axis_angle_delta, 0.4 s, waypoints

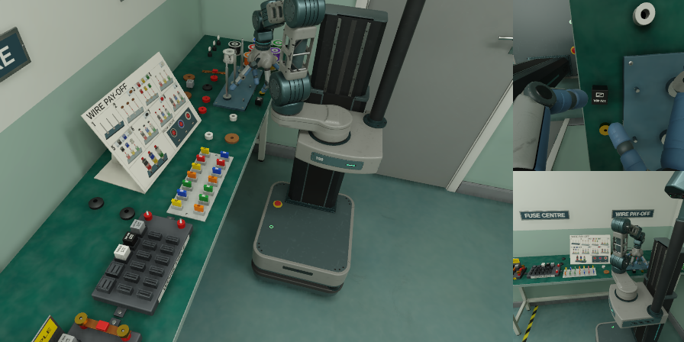R -115 -306 107, 0 0 -100, -75 -66 0, 42, tips 0 -31 157, 124 0 138, 0 30 157, -124 0 138. Base. Camera 1140 -44 869, -70 -14 -70, -24 97 5

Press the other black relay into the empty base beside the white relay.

position: 0.1 0.0 0.0; rotation: -0.05 1.00 0.03 0.1; gripper: 4.2; thumb: 0.0 0.1 0.0; index: 0.0 0.0 0.0; middle: 0.0 0.0 0.0; ring: 0.0 0.0 0.0
base: -2.4 0.0 0.1
